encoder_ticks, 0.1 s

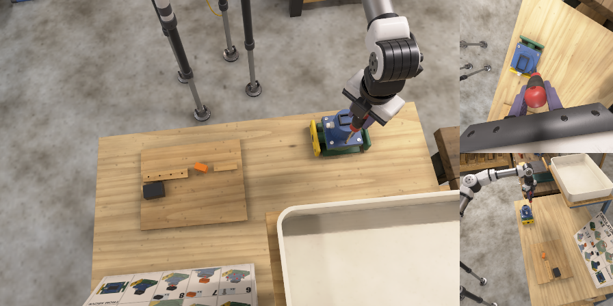R joints -42 110 99 65 68 91 -127, 865 102 247, 1 0 -100, 96 28 1, 31. Torso joints 670. Base. Camera 1072 -254 995, -34 6 -94, 43 90 -9
1569,3304,3172,2785,2824,3079,599,31,670,0,0,2048

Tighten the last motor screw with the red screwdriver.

1556,3321,3172,2846,2809,3062,470,22,670,0,0,2048
